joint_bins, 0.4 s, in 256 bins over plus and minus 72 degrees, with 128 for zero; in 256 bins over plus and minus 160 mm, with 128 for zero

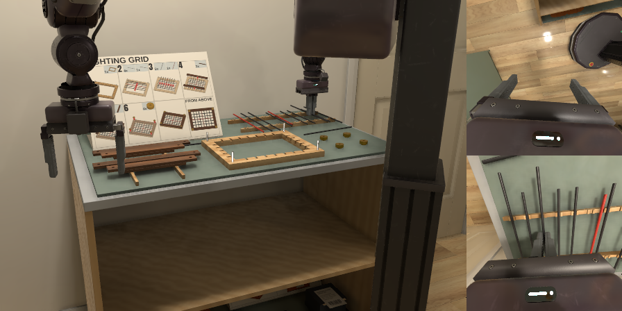R joints 72 84 -126 54 -41 27 120, 252 -718 45, 0 1 -100, 73 68 1, 4. L joints 107 60 -128 103 -65 3 -111, 450 328 162, 0 0 -100, -88 -47 0, 110. Torso joints 830. Base. Camera -87 990 463, 34 -88 -32, -94 -35 0

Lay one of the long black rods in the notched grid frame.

146 145 143 147 99 107 105 1 128 128 128 128 128 128 128 255 128 128 128 128
